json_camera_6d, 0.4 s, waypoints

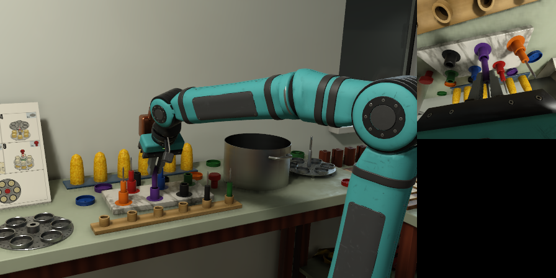R -151 84 1273, -26 72 64, -88 9 -46, 15. Camera 505, 3 -97 -24
{"arm": {"position": [-0.151, 0.084, 1.273], "rotation": [0.390, 0.686, -0.614, -0.883, 0.089, -0.461], "gripper": 0.015}}

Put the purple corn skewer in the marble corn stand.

{"arm": {"position": [-0.151, 0.117, 1.282], "rotation": [0.390, 0.685, -0.615, -0.882, 0.086, -0.463], "gripper": 0.010}}
